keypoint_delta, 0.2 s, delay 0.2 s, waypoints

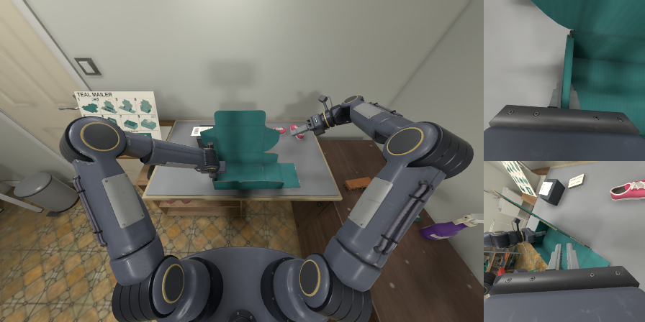R 229 465 542, -75 64 16, 61 59 53, 9. L -127 654 471, -1 91 42, 100 1 1, 9. Base. Head 0 50. Camera 1587, 0 77 64, 100 0 0

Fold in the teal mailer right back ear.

R502520492506505515515520471 L501503499489498502507498502 B500500500
